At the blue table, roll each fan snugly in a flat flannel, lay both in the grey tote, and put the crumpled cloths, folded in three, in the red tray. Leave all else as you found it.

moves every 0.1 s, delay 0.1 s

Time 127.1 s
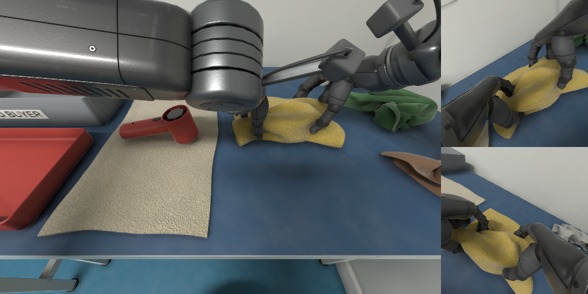C548 R548553322472596501492496600066t514503624i524583625m507585625r490541558l478540552e623528249 L522557318527596510487514402036t517478625i524425626m507430626r490460559l479460554e428504272 E500520

Rl500501499 Ll500499498
Rr500501499
Rr500502499 Lr499499499l500499499
hold
Lr500499499
Lr500498499
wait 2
R500497499498500500500 L499496499498500501500
R500495499495500502500 L500493498495500502500
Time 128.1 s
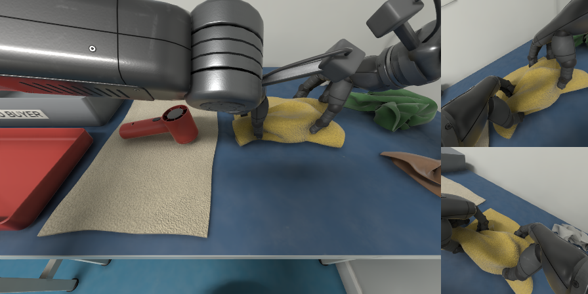C548 R548553322472596501492496600066t514503624i524583625m507585625r490543556l478542551e623528248 L522557318527596510487514402036t517478625i524425626m507430626r490457556l478458551e428504272 E500520

R500494499491500503500 L500489498492501504500
R500493498489501504500 L500488497489501504500
R500494498487501503500 L500488497487501503500
R500494498487501503500 L500490497487501502500
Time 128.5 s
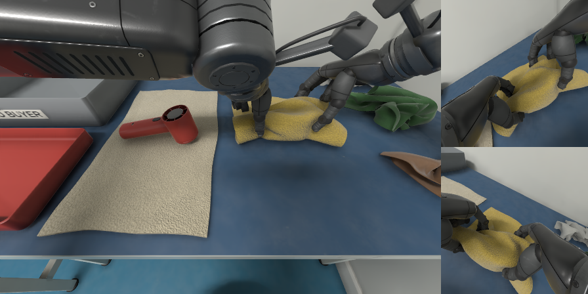C548 R548551321469595492492506600066t514503624i524583625m507585625r490543556l478542551e622527250 L522554317523597501487504401035t517478625i524425626m507430626r490457556l478458551e430503272 E500520

R499495499487500502500e491493511 L499491497487501502500
R499496499487500502500 L499492497487501502500
R499496499487501501500 L500492497486501501500
R500498498486501501500 L500494498486501501500
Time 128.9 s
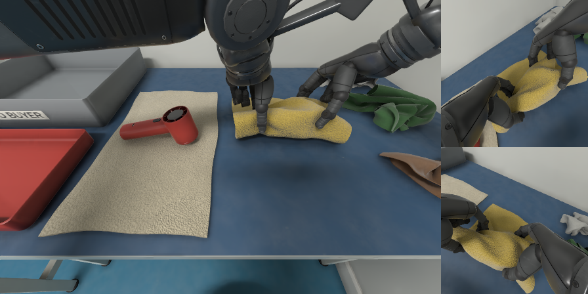C548 R548550321466591476492523597066t514503624i524583625m507586625r490543556l478542551e619525254 L522551316520596483487486402035t517478625i524425626m507430625r490457556l478458551e433504273 E500520

R499499499486501501500 L500496499486501501500
R499500499486500500500 L500496498487501501500
R499500498487500500500 L499496498487501500500
R499500498487500500500 L499496498486501500500
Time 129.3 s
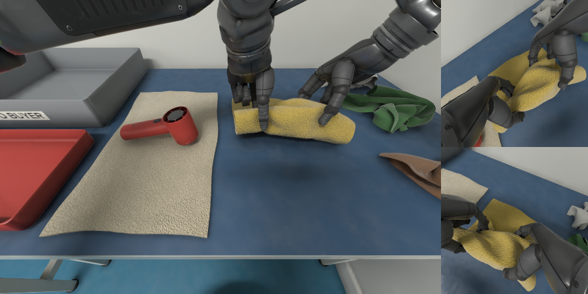C548 R548550320464584459492541591066t513503624i524583625m507586625r490543556l478542551e615524258 L522550315519592466486468406035t517478625i524426626m507430625r490457556l478458551e437507276 E500520

R499501498487501500500 L499497498486501500500
R499501499486500499500m499491499 L499498498486500499500
R499501498486500499500 L499498498487500499500
R499501498486500499500 L499499498487500499500
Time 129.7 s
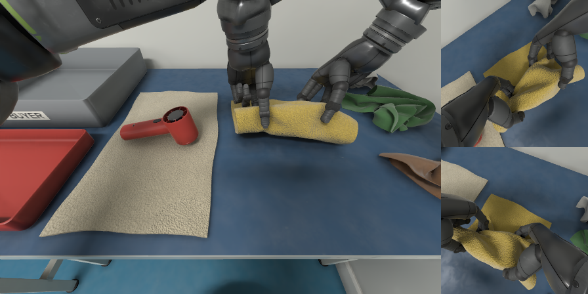C548 R548550319464576445492556582066t513503624i524583625m507586625r490543556l478542551e610524262 L522549314518584449486451414035t518477625i524425626m507430625r490457556l478458551e441511278 E500520

R499502498487501499500 L499499498487501500500
R499502498487501499500 L500499498486500500500
R499502498487500499500 L499499498486500499500
R499502498486500499500 L499499498486500499500
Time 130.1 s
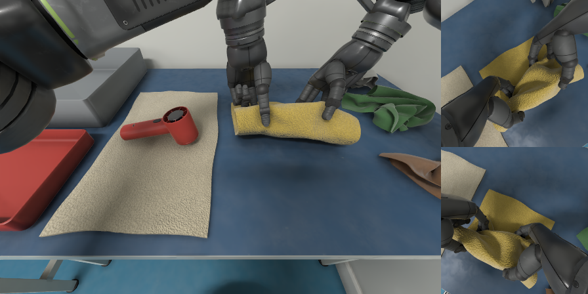C548 R548550318464564432493570571066t512503624i524583625m506587626r490543556l478542551e605524267 L522549314519574435486437424035t518477625i524425626m507429626r490457556l478458551e447515279 E500520

R499503498486500500500e483501512 L499500498487501499500
R499503497487500500500 L499500498487501500500e524508501
R499502497489500499500 L500500498489501499500
R499500497492500499500 L499498498492500499500
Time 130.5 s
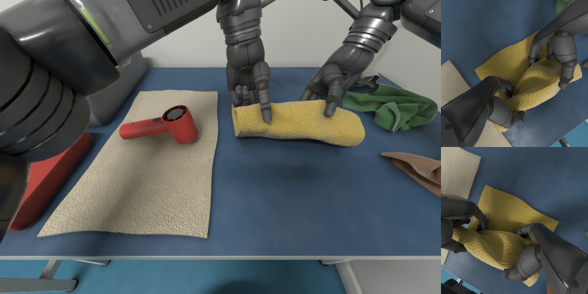C548 R549550317465551422492582557067t512503624i524583625m506587626r490543556l478542551e600524270 L522548313519561423486424437035t518477625i524425626m507429626r490457556l478458551e453518280 E500520

hold
L499499498498500500500
hold
hold
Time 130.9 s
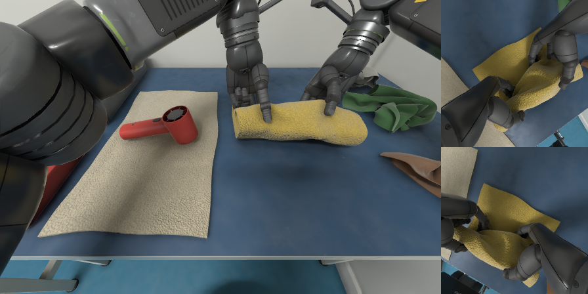C548 R549551316465546418493586551067t512503624i524583625m506587626r490543556l478542551e597524272 L522549313519554418486419443035t518477625i524425626m507429626r490457556l478458551e457519280 E500520

hold
Rt503519500i499494500m500492499r500500501l500500501
R499499498t503505502i500506502m500503500r500499502l501499503
R499498497t503490500i500515501m500515500r500498505l501498507
R499497497t503484499i500518500m500519500r500498508l500498505
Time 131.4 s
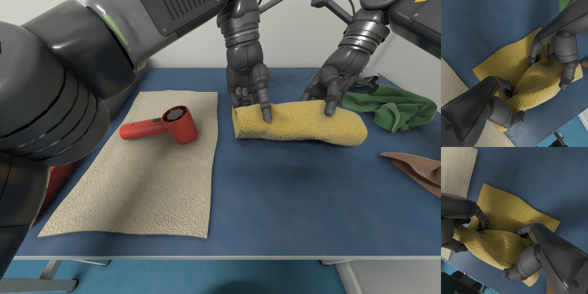C548 R549550316465546418493586551070t512503625i524587627m507589626r490542557l478541553e597524272 L522549313519554418486419443035t518477625i524425626m507429626r490457556l478458551e457519280 E500520

R499497498t502483497i500514498m499520499r500498507l500499503
R500497499t501491498i500509497m499519497l500500502
R501497501t500498500i500506498m499518497r500500502
R502495503i500506498m499518496
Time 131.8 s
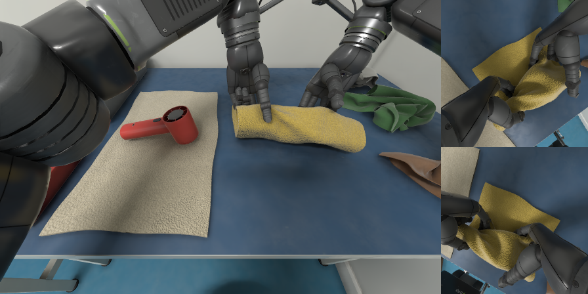C548 R549549316465545418493586551096t515487623i524603625m506599627r490540565l478539558e597524272 L522549313519554418486419443035t518477625i524426626m507429626r490457556l478458551e457519281 E500520

R503494505502501500500i500504499m499517496l501500501
R504492506i500501500m499516495
R504491506504500500500
R504491506505500499500l500500501
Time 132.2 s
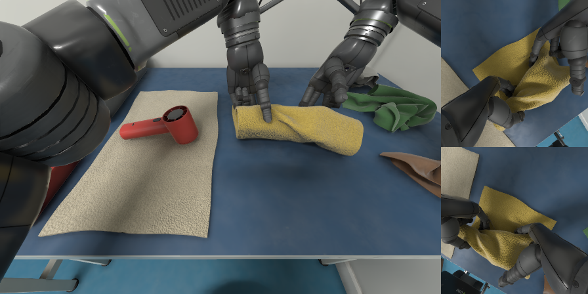C548 R550547318464546419493585552096t515488623i524607624m506611624r490540566l479539559e596523272 L522549313519554418486419443035t518477625i524426626m507429626r490457556l478458551e458519280 E500520

R503491505506500499500
R502491504506500499500i500501500m500501500
R500493502507500500500m500498501
R500494500508500500500m501493503
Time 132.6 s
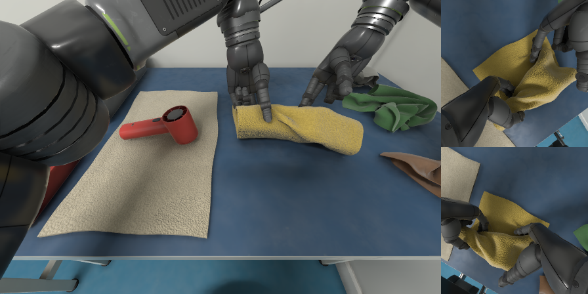C548 R551544320465552422493582558096t515488623i524605624m506617622r490540566l479539560e595521272 L522548312519554418486419443035t518477625i524426626m507429626r490457556l478458551e457519280 E500520

R500495498511499500500m501491503
R499494497514499499500
R498494496517499499500m500495501
R498494496518499498500m500498500
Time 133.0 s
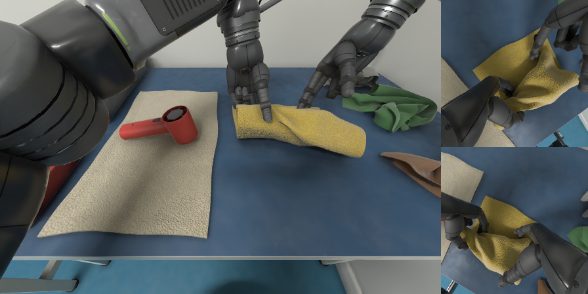C548 R551543320466564431493572569096t515488623i524606624m507608625r490540566l479539560e600520269 L522548312519554418486419443034t518477625i524426625m507429626r490457556l478458551e457519280 E500520

R498495496520499498500
R498496496521499498500
R498496496521499499500
R498496496520499499500
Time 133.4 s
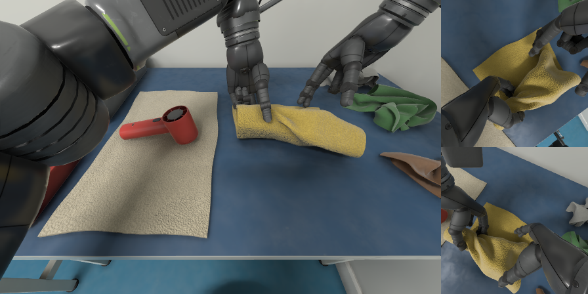C548 R551542320469581450493551586096t515488623i524606624m507606625r490540566l479539560e608519262 L522548313519554418486419443034t518477625i524426625m507429626r490457556l478458551e457519280 E500520

R498497495519499499500
R498498494518499499500
R498499493518500499500e516503483
R497500493517500499500
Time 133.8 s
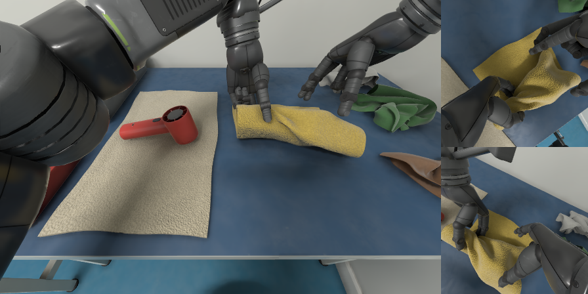C548 R551542319470591471493528596096t515488623i524606624m507606625r490540566l479539560e615521255 L522548313519554418486419443034t518477625i524426625m507429626r490457556l478458551e457519280 E500520

R497501492517500499500
R497502491518500499500
R497502489518500499500
R496502488518500499500
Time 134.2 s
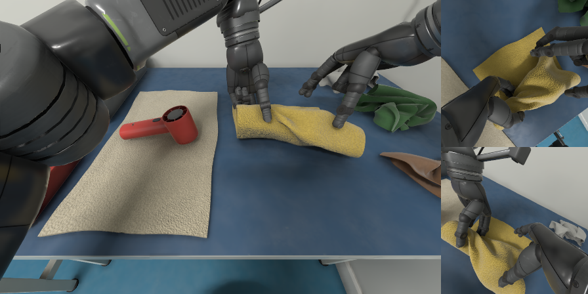C548 R550543317472596493493505600096t515488623i524606624m507606625r490540566l479539560e622523248 L522548313519554418486419443034t518477625i524426625m507429626r490457556l478458551e457519280 E500520

R496503488517500499500
R496504488517500499500
R497504490514500499500
R497503492511500500500
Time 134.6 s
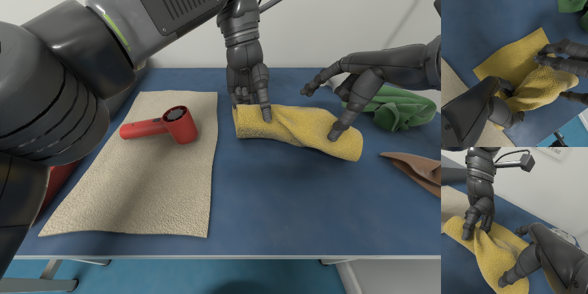C548 R549545314473595516493482598096t515487623i524606624m507606625r490540566l479539560e627527242 L522548313519555418486419443034t518477625i524426625m507429626r490457556l478458551e457519280 E500520

R497502495506500500500
Rt500502501
hold
Rt500504501
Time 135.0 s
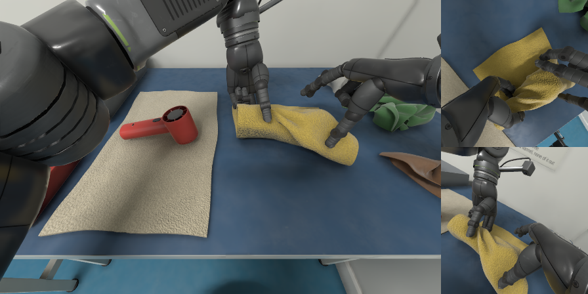C548 R548545313473594522493475597096t515486622i524606624m507606625r490540566l479539560e629529239 L522549313519555419486419443034t518478625i524427625m507430625r490457556l478458551e457519281 E500520

hold
hold
Rt499504502
hold
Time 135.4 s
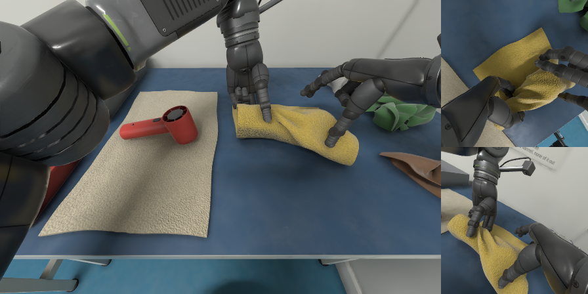C548 R548545313473594522493475597096t516486622i524606624m507606625r490540566l479539560e629529239 L522549313519555419486419443034t518478625i524427625m507430625r490457556l478458551e457519281 E500520

Rt499504501
hold
Rt500505501
hold
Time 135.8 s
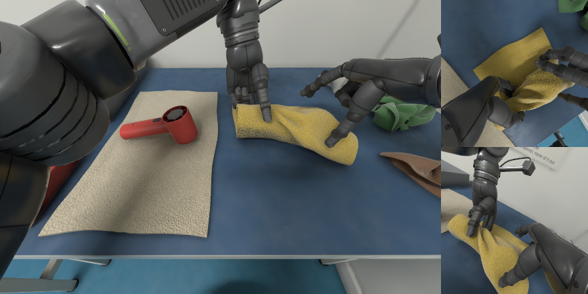C548 R548546313473594522493475597096t514487622i524606624m507606625r490540566l479539560e629529239 L522549313519555418486419443034t518478625i524427625m507430625r490457556l478458551e457519281 E500520

hold
Rt501504502
hold
hold
hold
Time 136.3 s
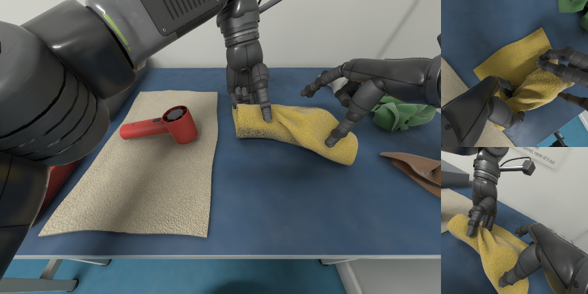C548 R548546313473594522493475597096t515488623i524606624m507606625r490540566l479539560e629529239 L522548313519555419486419443034t518478625i524427625m507430625r490457556l478458551e457519281 E500520

L499500498i499512498
L499501499t498488498i500505500m499502499r500501501l501501501
Rt501504501 L499502499t497511502i500489503m500483502r500502504l501502503
L499503499501500499500t497531499i500474500m500468500r500501506l500501505
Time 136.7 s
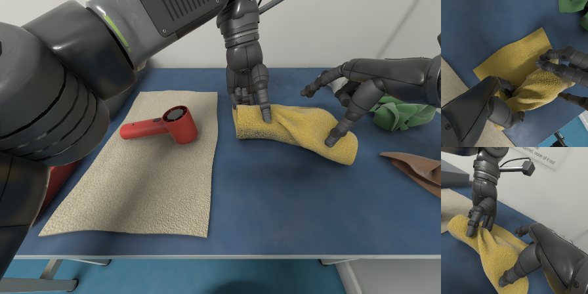C548 R548546313473594522493475597096t515488623i524606624m507606625r490540566l479539560e629529239 L522549313519555419486419443036t517478625i524425626m506428626r490457557l478459552e457520281 E500520

L499503499t498535497i500471497m500467499r500502508l501502507
Rt500501500 L498503500502500500500t500525496i500479496m500479498l500501505
Rt500499500 L498502501503500500500t500509498m500485498
R500499500t500498499 L498503503503500500500i500493498m500485497r500500502l500500501
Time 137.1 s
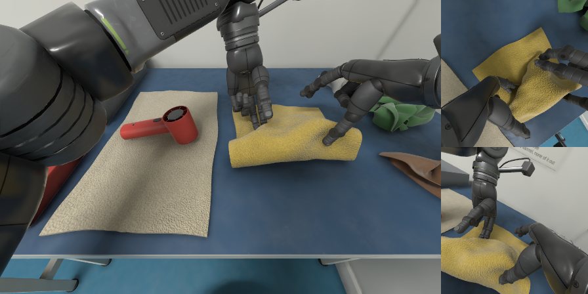C548 R548546313473594522493475597096t516491624i524606624m507606625r490540566l479539560e629529240 L522550313519556419485420441096t515512623i524399625m506404627r490460565l479461559e456520281 E500520

Rt500497499 L498503505503500500500i500492497m500483497r500500501
L498502507504500501500m499481496
R499498500 L498501509505499501500i500491497m499479496
L497500511506499501500i500491497m499478496
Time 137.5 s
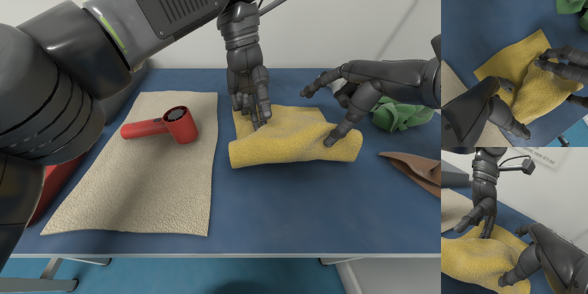C548 R549546313473594522493475597096t515488623i524606624m507606625r490540566l479539560e629529240 L522550314518559421485423438096t515512623i524397625m507402626r490460566l479461560e456520281 E500520

L496500511507499501500i500492497m499477495
R498498500t499500500 L496500511507500501500m499477495
R498497500 L496499510508499500500i499498498m499477494
Rt500501500 L497498509508499500500i499498499m499478494
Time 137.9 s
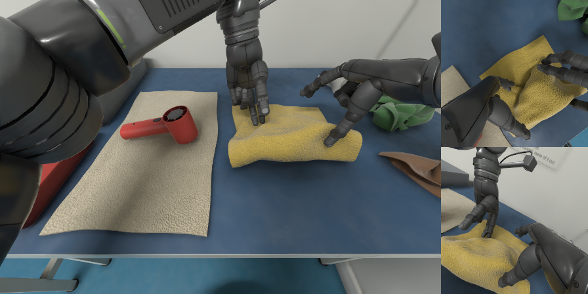C548 R548546313473594522493475597096t515487622i524606624m507606625r490540566l479539560e629529240 L522549318518565426485428433096t515512623i524391623m506397626r490460566l479461560e456518281 E500520

R499497500 L496498507509498499500i500501500m499479493
R499496501 L497496506509498499500i501501501
R498495503t500502500 L496492505511497497500
R498494505 L496489504512497497500m499490497
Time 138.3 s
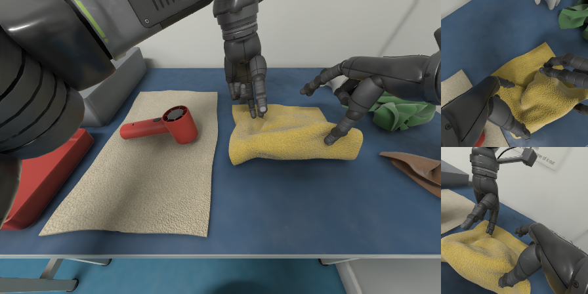C548 R548545314473594522493475597096t515487622i524606624m507606625r490540566l479539560e629528240 L521548320520572434485436425096t515512623i524394624m506384622r490460566l479461560e452516280 E500520

R498493506t500504501 L496486502513497496500m500497500
R498492507t500501501e497495504 L497484500513497495500m501509504
R498492507e496493504 L498484499514497495500m501515505
R498494508e496495505 L498487498513498497500m500514504e481488492
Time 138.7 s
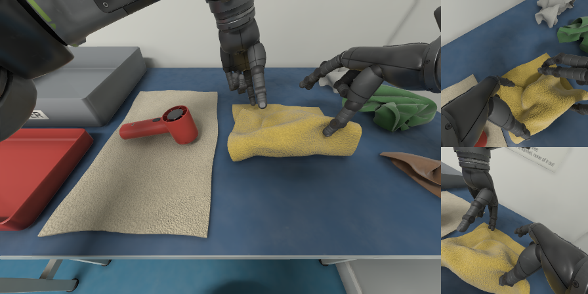C548 R548542316473594522493475597096t515489623i524606624m507606625r490540566l479539560e627527241 L521544322527581448485450415096t515512623i524394624m506382623r490460566l479461560e444512278 E500520

R498495508t500499500 L498488497514498498500
R498495508 L499489496514499499500m500504500
R498495508 L499490494515500499500
R498495509 L499491493515500500500m500501500
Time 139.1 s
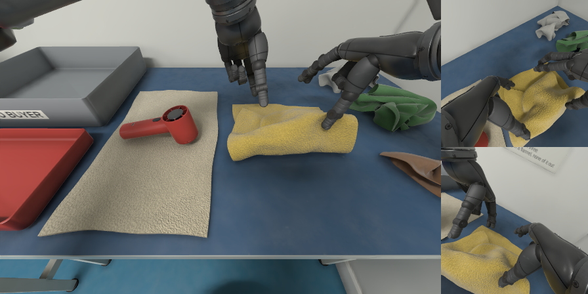C548 R547541320473594522493475597096t515487623i524606624m507606625r490540566l479539560e626525243 L521540322530589465486467407096t515512623i524394624m506394625r490460566l479461560e436507275 E500520

R498496509 L498492493515500500500
R498496509 L499494493515500500500
R499497509t500502500 L499497493514500500500
R499498509 L500499493514500500500
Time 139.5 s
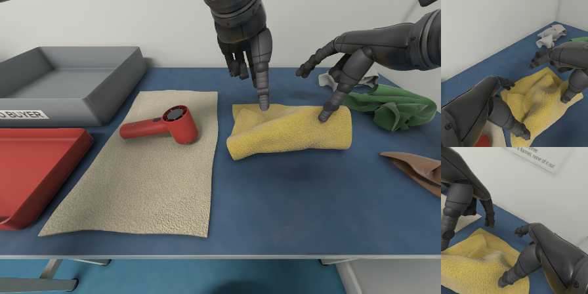C548 R547539323473594522493475597096t515487623i524606624m507606625r490540566l479539560e624524245 L521538320530594483486487402096t515512623i524394624m506394625r490460566l479461560e431503272 E500520

R499499508 L500499494514500500500
R499499508t500501500 L500499494513500500500e493500498
R499499506 L500499495511500500500e495502500
R499499505 L500499496508500500500
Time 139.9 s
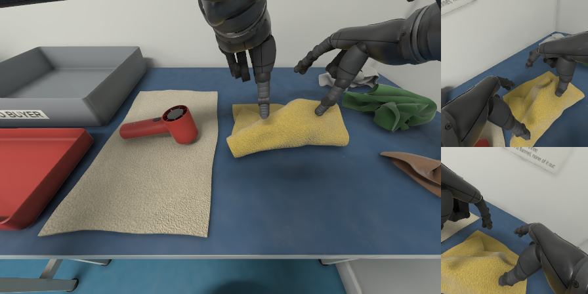C548 R547539327473594522493475597096t516489623i524606624m507606625r490540566l479539560e623524247 L521537319529596500486504401096t515512623i524394624m506394625r490460566l479461560e428500269 E500520

Rt500499500 L500499497505500500500
Rt500498500
hold
hold
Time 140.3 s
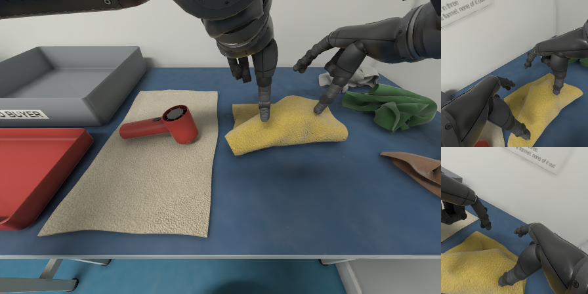C548 R547539328473594522493475597096t515488623i524606624m507606625r490540566l479539560e623524248 L521537318529595506486510402096t515512623i524394624m506394625r490460566l479461560e427500269 E500520

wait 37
L499498499
hold
hold
hold
hold
hold
hold
hold
hold
hold
hold
hold
hold
hold
hold
hold
hold
hold
hold
hold
hold
hold
hold
hold
R499495500t499508501i500494501m500497500 L495497501500500501500t500498501i500507501m500503500
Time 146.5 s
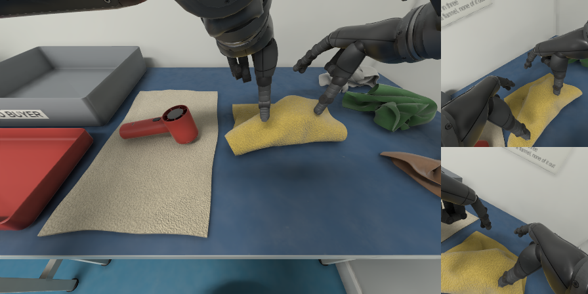C548 R547539328473594522493475597096t516488623i524606624m507606625r490540566l479539560e623524248 L521537318529595506486510401096t515512623i524394624m506394625r490460566l479461560e427500269 E500520

R499492502499500499500t499513501i500489501m500492500 L490494502499499502500t500492501i500513501m500509500e496507504
R497487504498500498500t500516501i500486501m500488500 L483490505499499503500t500489501i500515501m500512500e493510505
R495485506497499497500t500513500i500488500m500488500 L477488507498499503500t500488500i500513500m500512500
R492485508497499497500t500513500i500488500m500488500 L473489509498499504500t500488500i500513500m500512500
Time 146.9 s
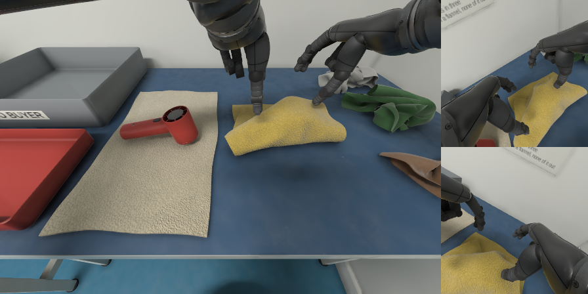C548 R546537329474594521493477597077t515502624i524593626m506596625r490540566l479539560e621523249 L517536320527596505487509401081t515503624i524408625m506404625r490460566l479461560e425502270 E500520

R491486509497499496500t500514500i500489500m500488500 L471489510498499504500t500488500i500512500m500512500
R490490509497500496500t500514500i500488500m500488500 L470492511499500504500t500486500i500512500m500512500
R489493510496500497500t500505500i500489500m500488500 L468494512499501504500t500488500i500505500m500512500
R484497512496500497500t500502500i500495500m500489500 L464497513499501504500t500489500i500505500m500510500
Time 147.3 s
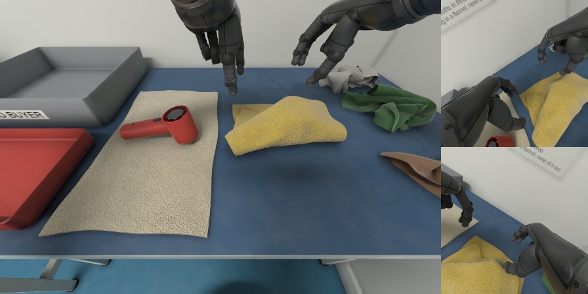C548 R544532333478596516491482598047t515518624i524578626m506581625r490540566l479539560e616518254 L506532324522598503487506401051t515487624i524424625m506419625r490460566l479461560e420503269 E500520

R479498514496500496500t500502500i500496500m500495500 L460499514498501504500t500497500i500503500m500505500e481507496
R472499516495500496500m500496500 L455500517498501503500t500498500i500503500m500503500e478509495
R467499517495500496500t501500500m500499500 L452500519499502504500e478510495
R462500518495500496500t500505499i500496499m500495499r500500499l500500499 L449501520499503504500t500493499i499503499m500504499r500500499l500500499e478513496
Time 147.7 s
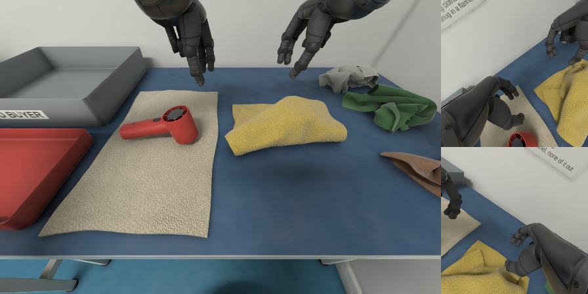C548 R535532338483598509490489599038t515520624i524573626m506573625r490540566l479539560e607514261 L490532330517599500485503401039t515481624i524427625m506427625r490460566l479461560e413505267 E500520

R459501518495500496500t500502500i500499500m500499500r499500500l500499500 L449501520499503504500t500499500i500501500m500501500r500499500l501500500e480513496
R458502518496500496500t500501500i500501500 L450501520499503503500t500494499i500503500m500503499r500500499l500500499e483513497
R457502518496500497500r500500501 L452502521500503504500t500502501i500499501m500499501r500500501l500500501e486513498
R459502517497500497500i500501500m500501500 L455502521500503504500e490511499
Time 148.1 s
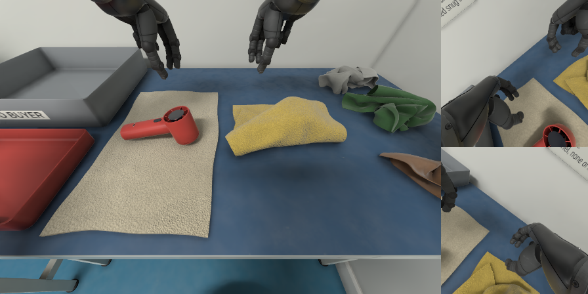C548 R520533346488599503489496599035t515522624i524572625m506571625r490540566l478539560e590510270 L471533338512599498481500402032t515476624i524430625m506430625r490460565l479461559e405510265 E500520

R462501516498500497500 L460502521501503504500i500498500e494509501
R466503514499500496500 L466503520501503504500e498508503
R470505513500500496500 L472505520501503504500e502508506
R472511512501500496500 L477510521501502504500e504509507
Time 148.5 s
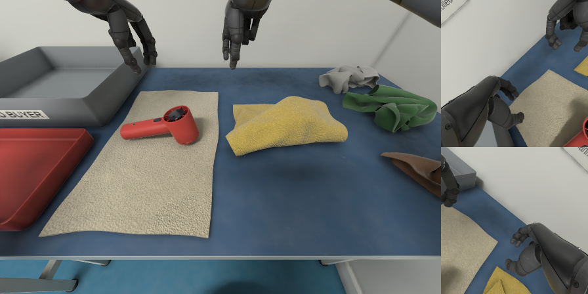C548 R506534352493600499489500599036t515522624i524572625m506572625r490540566l478539560e571509276 L456535346507600498477500403036t515479625i524428625m506428626r490460566l479461560e401513264 E500520

R473516512501500496500 L480516523501502504500e506509509
R475520510501500496500 L483521521501502504500e505513510
R480521507501500497500 L486521517502502504500e503513509
R487523504501500498500 L491522511e500513506
